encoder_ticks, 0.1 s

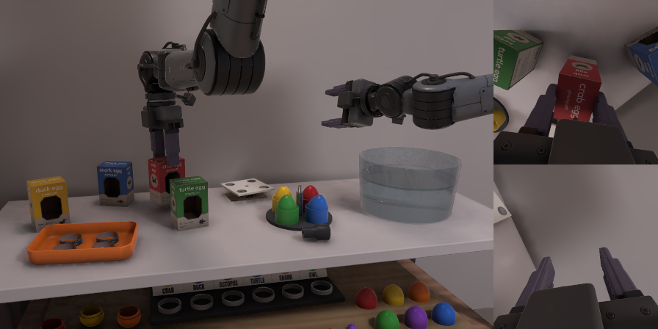R joints 4 22 -63 101 43 -17 -59, 475 -20 232, 93 28 -22, 28 -20 94, 64. L joints 18 4 12 73 13 -96 93, 507 367 122, -7 -3 -100, 88 48 -7, 50. Torso joints 698. Base. Camera -522 402 371, 95 -21 -25, -21 -98 0
2088,2303,1331,3201,2539,1854,1373,64,2252,2097,2184,2884,2192,954,3109,50,698,0,0,2048

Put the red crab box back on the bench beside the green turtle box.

2088,2303,1331,3201,2538,1854,1373,64,2259,2095,2188,2842,2201,985,3119,47,698,0,0,2048
